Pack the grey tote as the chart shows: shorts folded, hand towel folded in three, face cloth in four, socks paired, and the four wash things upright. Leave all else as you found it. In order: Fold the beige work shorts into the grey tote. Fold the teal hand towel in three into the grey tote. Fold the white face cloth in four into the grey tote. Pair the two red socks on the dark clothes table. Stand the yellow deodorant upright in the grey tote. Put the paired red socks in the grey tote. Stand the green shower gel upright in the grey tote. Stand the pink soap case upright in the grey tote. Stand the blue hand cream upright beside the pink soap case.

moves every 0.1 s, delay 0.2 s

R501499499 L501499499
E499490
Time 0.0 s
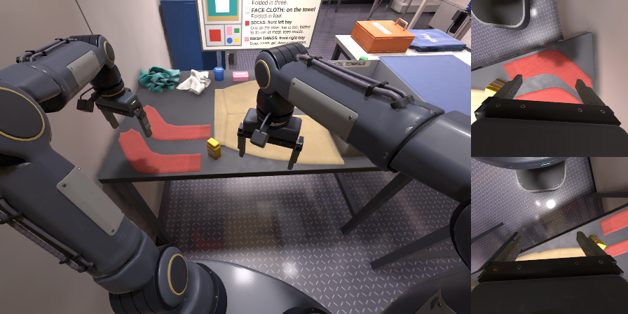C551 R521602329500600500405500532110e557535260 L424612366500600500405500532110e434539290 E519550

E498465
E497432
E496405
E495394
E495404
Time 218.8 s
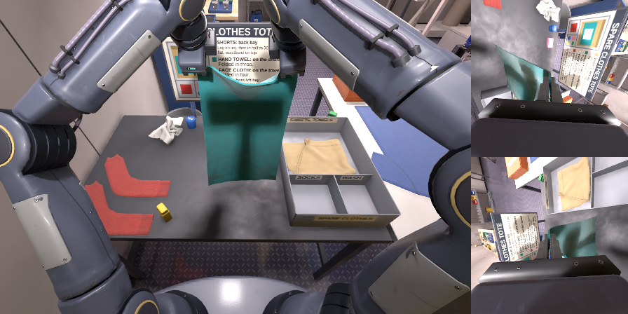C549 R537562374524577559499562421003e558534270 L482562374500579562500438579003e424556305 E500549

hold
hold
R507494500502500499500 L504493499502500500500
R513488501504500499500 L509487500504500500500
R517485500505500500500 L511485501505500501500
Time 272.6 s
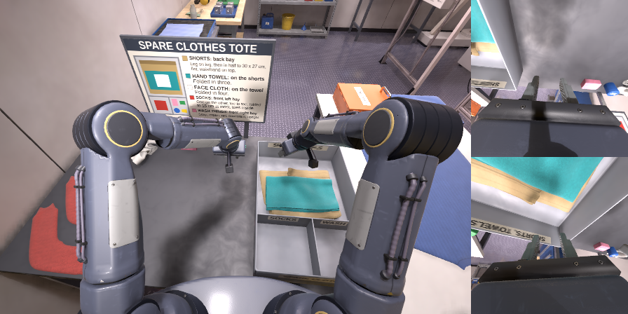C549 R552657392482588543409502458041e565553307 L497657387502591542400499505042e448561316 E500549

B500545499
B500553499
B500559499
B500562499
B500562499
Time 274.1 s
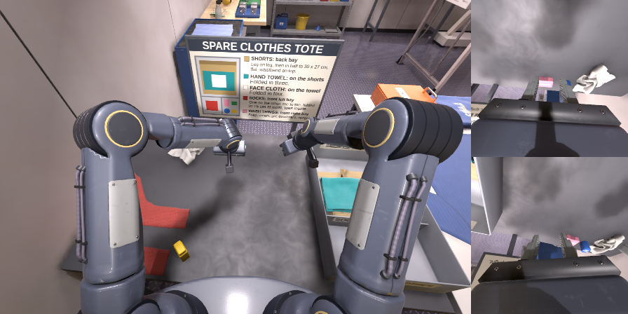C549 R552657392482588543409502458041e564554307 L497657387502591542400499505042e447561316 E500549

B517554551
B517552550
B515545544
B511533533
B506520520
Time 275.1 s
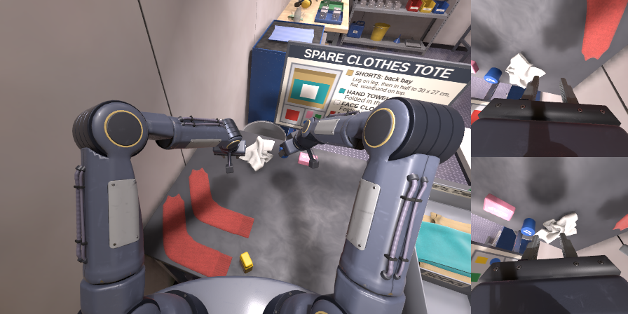C550 R553657391482588543409502458041e566553306 L498657386502591542400500505042e449561315 E500549

hold
hold
L503510512501501500500
L505522525502501500500
L506528530502501500500
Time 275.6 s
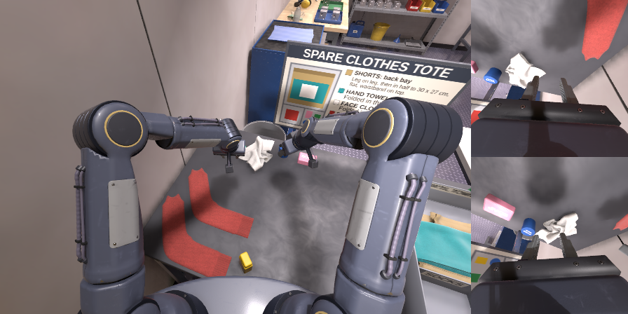C550 R552657391482588543409502458041e566553306 L498657386502591542400500505042e449561315 E500549

L507527531503501500503
L506525530503501499500
L506525529503501499500
L506526530503502500500
L507526531503502500500
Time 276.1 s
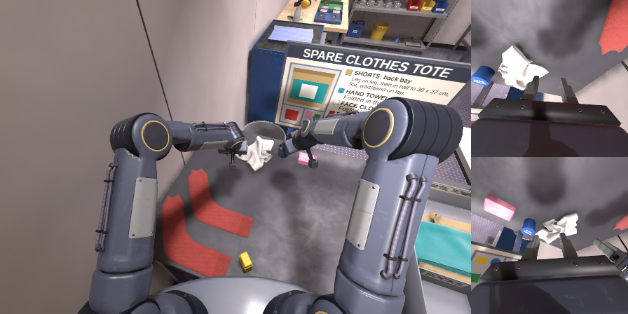C550 R552657391482588543409502458041e566553306 L501671402503589545400500507042e455576325 E500549

L507525530503501499500
L507523527503501499500
L503515517
hold
hold
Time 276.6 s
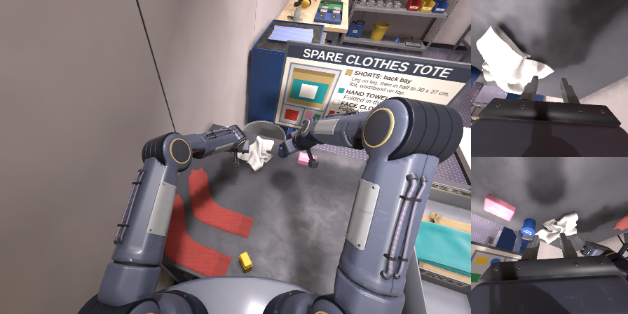C550 R552657391482588543409502458041e566553306 L505685418505587549400500509045e462597333 E500549

L500498499501500500500
hold
hold
hold
hold
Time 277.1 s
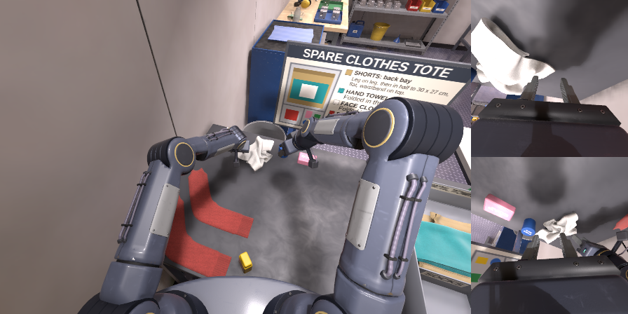C550 R552657391482588543409502458041e566553306 L505686420505587550400500510045e463599333 E500549

L499499499
L498499499
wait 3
L500508502
L501516506
L501519506
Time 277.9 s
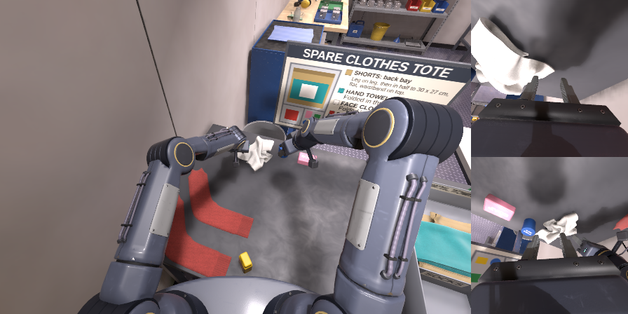C550 R552657391482588543409502458041e566553306 L505686420505587550400500510045e462599333 E500549

L501514505
L500510503
L500507502
L500505501
L500504500
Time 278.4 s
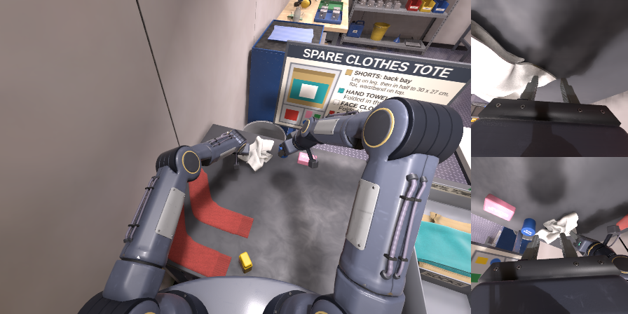C550 R552657391482588543409502458041e566553306 L505694423505587550400500510045e465608334 E500549

L499504500
L499504499
hold
hold
L499504498500500501496
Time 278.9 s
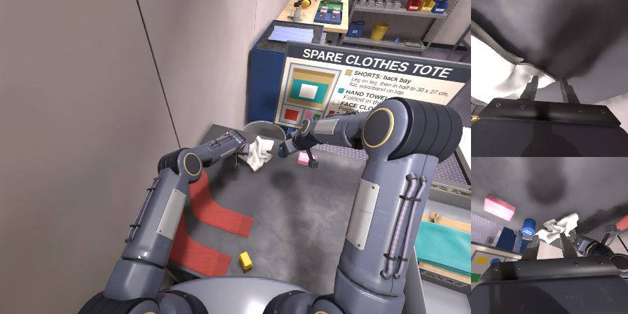C549 R552657392482588543409502458041e566554307 L506695425506586550400501510045e466610335 E500549

hold
hold
hold
L498504498499500501495
hold
hold
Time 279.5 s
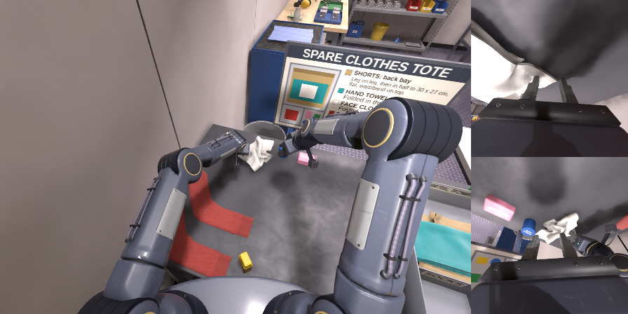C550 R552657392482588543409502458041e566554307 L506695425506586551400501510036e466610335 E500549

hold
L498504498500500501494
hold
hold
hold
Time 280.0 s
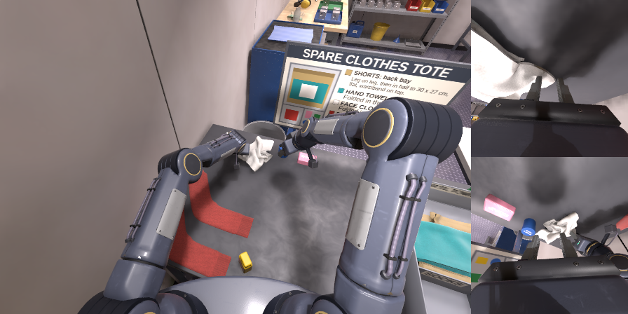C550 R552657392482588543409502458041e566554307 L506695425506586550401501510030e466610335 E500549

L498504497499500501496
hold
hold
hold
L498504497499500501495
hold
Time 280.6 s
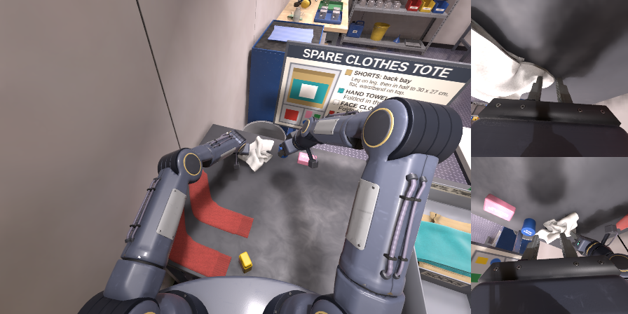C550 R552657391482588543409502458041e566554307 L506695425506586550401501510027e465610335 E500549

hold
hold
L498504497500500501495
hold
hold
hold
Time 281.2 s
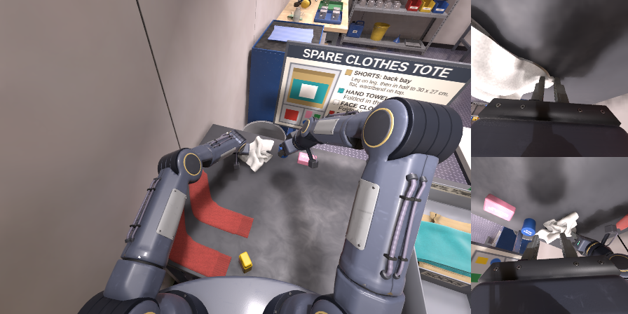C550 R552657391482588543409502458041e566554306 L506695425506586550401501510018e466610335 E500549

L498504497499500501495
hold
hold
hold
L498504498499500501496
hold
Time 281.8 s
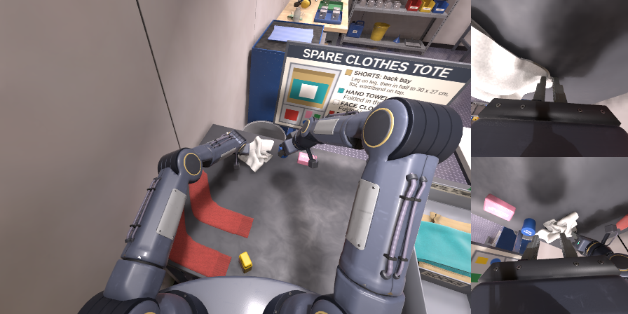C550 R552657391482588543409502458041e566554306 L506695424506586551401501510013e466610334 E500549

hold
hold
L498504497500500501497
hold
hold
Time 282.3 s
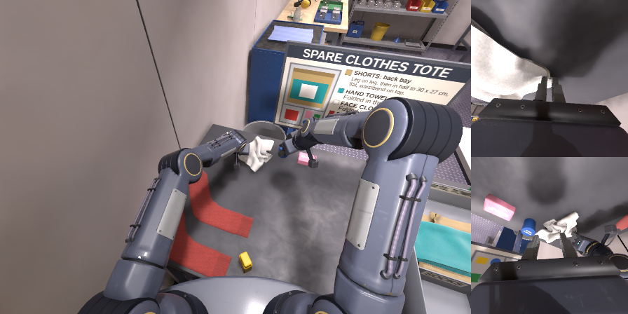C550 R552657391482588543409502458041e566554307 L506695425505586550401500510006e466610335 E500549

hold
hold
L498504498499499500490
hold
hold
hold
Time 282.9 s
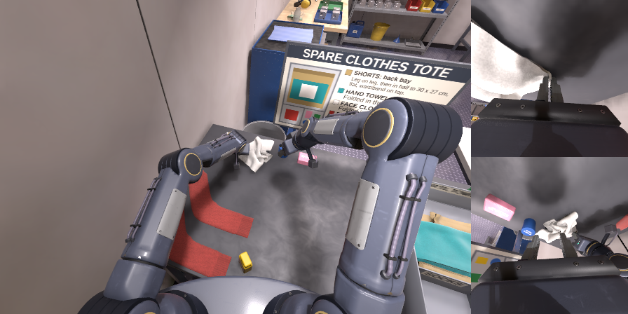C550 R552657391482588543409502458041e566554307 L506695425505586551400500509004e466610335 E500549

hold
L497501496
L495497494
L495494493
L496492494e494492500
L498493496e494498501
Le497502501
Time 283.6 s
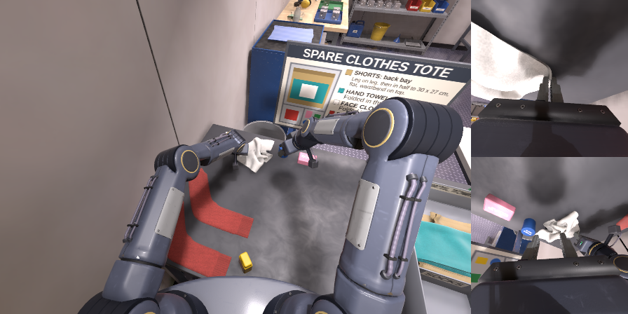C550 R552657391482588543409502458041e566553306 L504694423505586550400500509004e464607334 E500549

hold
L499500499
hold
L499499499
L498499498
L494498494499500500500
L490497489
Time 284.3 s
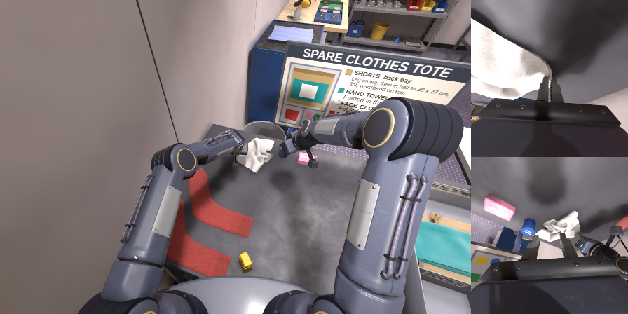C550 R552657391482588543409502458041e566553306 L504693422505587550400500509004e463606334 E500549

L488496488498499500500
L487497487498499500500
L487497487498499500500
L488498487498499500500
L489498488498499500500
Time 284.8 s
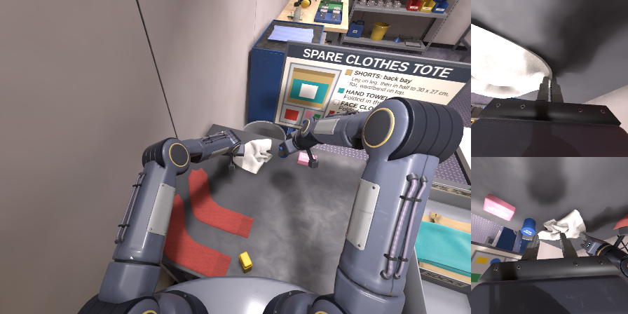C550 R552657391482588543409502458041e566553306 L499692418504588548400500509004e458600334 E500549

L488497488498499500500
L488497488498499499500
L489498488498499499500
L490499487498499500500
L490498487498499500500
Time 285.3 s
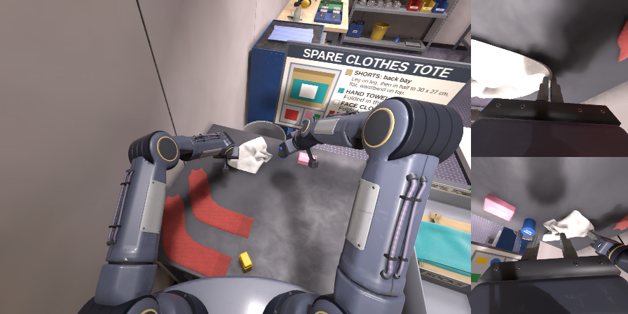C550 R552657391482588543409502458041e566553306 L493691412504589545400501507004e453593333 E500549

L490498488
L490498489499499500500
L490498489499498500500
L491498488498498499500
L492499488
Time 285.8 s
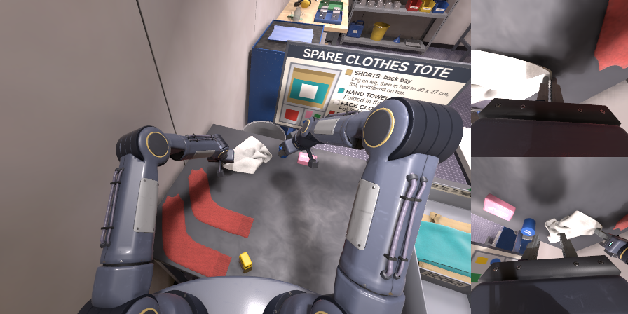C550 R552657391482588543409502458041e566553306 L488690406504590543400502505004e449588331 E500549

L492499489499499500500
hold
L498499497
hold
hold
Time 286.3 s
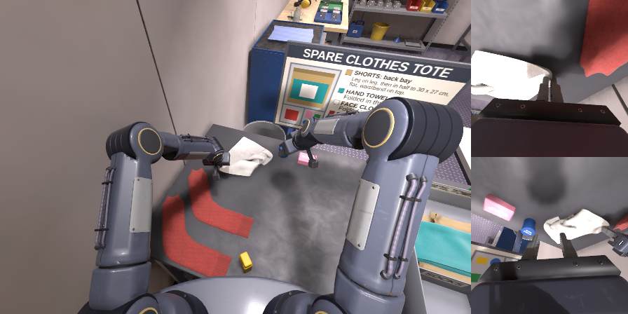C550 R553657391482588543409502458041e566553306 L484690401504591541400503503004e447584329 E500549

R491510506499506500503
R483520513498511500506
R480525515497513500500
R483524514497514500509
R485523513498514500500
R487523513498514500500
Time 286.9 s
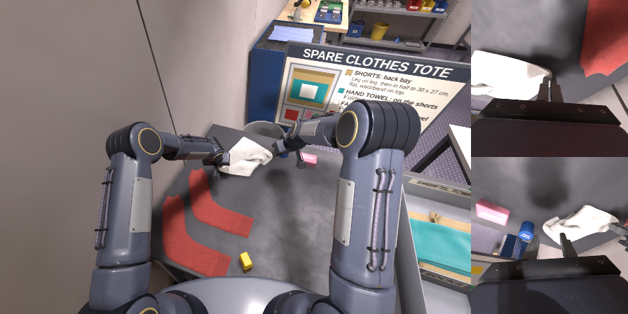C550 R547664396488590542405501470041e556558313 L484690401504591541400502503004e447584329 E500549

R489522513498514500500
R491523512497514500505
R494522511497513500500
R496522510498512500500
R498523509499508500500
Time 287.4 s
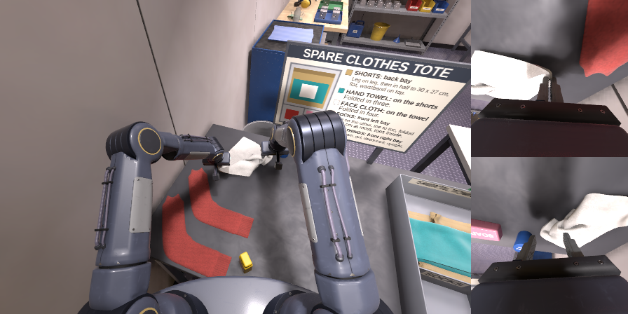C550 R541677403498592540400500496055e539571321 L484690401504591541400502503004e447584329 E500549

R499523509
R501522509
R501518508
R501514505 L500499499
R501511502
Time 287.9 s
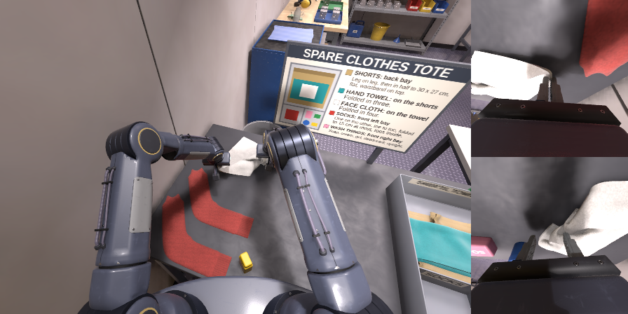C550 R540690409503593537400500508055e533585327 L484690401504591541400502503004e447584329 E500549

R500507501
R500506501
R501506500
hold
hold
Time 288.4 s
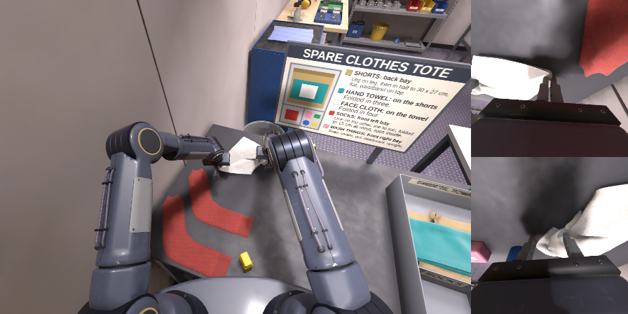C549 R540694412502593538400499508055e534589329 L484690401504591541400503503004e447584330 E500549

R501505498499500498493
hold
hold
hold
hold
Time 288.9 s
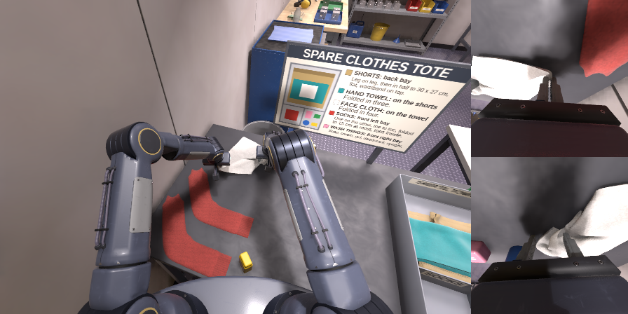C549 R539694412502593538400499508055e534589329 L484690401504591541400503503004e447584330 E500549

hold
R503505498500501499493
hold
R503505497499500498493
hold
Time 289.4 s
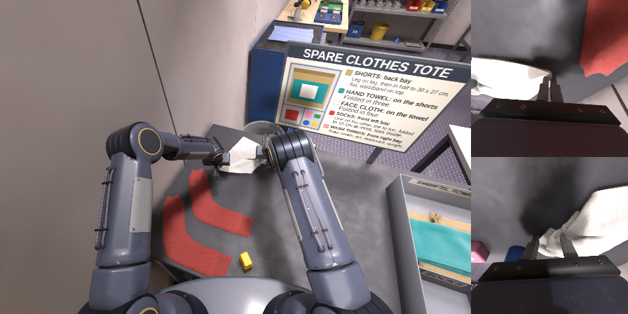C550 R539694412502592538400498508042e534589329 L484690401504591541400503503004e447584330 E500549

R503505497499500498492
hold
R504505497499500499493
hold
R504506497499500498497
